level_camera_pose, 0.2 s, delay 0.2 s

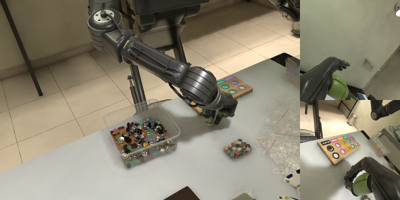R 127 571 599, -1 100 0, 66 1 75, 0, tips 15 39 124, 24 51 125, 7 55 124, -10 42 60, -22 40 55. L 294 212 619, -79 11 -60, -57 22 79, 96, tips 15 12 123, 21 -106 124, 4 -106 125, -13 -107 122, -28 -104 102. Camera 602, -5 62 78, 100 9 0
R532643400499600500566501575000t500500500i500500500m500500500r500500500l500500500 L574553405421511440443522579096t500500500i500500500m500500500r500500500l500500500

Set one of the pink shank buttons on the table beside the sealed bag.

R532646400499600500566501575000t499503500i500499499m499498499r500500499l501501500 L573553405421511440443522579096
